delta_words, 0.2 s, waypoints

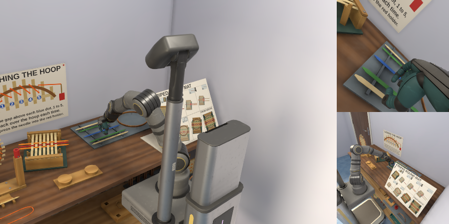R -254 931 1518, 0 100 0, -59 0 81, 7, tips 14 25 91, 15 53 92, 6 37 62. Base. Camera 990, 4 46 89, 100 -8 0

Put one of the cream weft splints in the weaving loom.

R right 41 down 11 away 33 ccw 2 open 1t500500500i500500500m500500500 B500501500
